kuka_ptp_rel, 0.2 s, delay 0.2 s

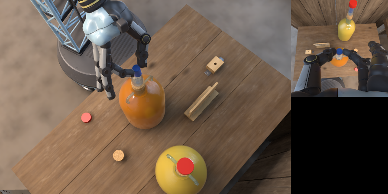R joints 51 14 13 128 71 9 3, 589 -367 1135, 57 -21 -79, -36 -93 -1, 16, tips 0 -21 175, 30 95 177, 0 18 177, -30 102 174. Torso joints 569. Camera 801 -588 1758, -22 24 -94, 87 50 -7

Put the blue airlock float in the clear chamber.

PTP_REL {A1 -1.55, A2 -0.53, A3 -2.40, A4 0.13, A5 -3.88, A6 1.75, A7 4.10}
GRIP(0.8)
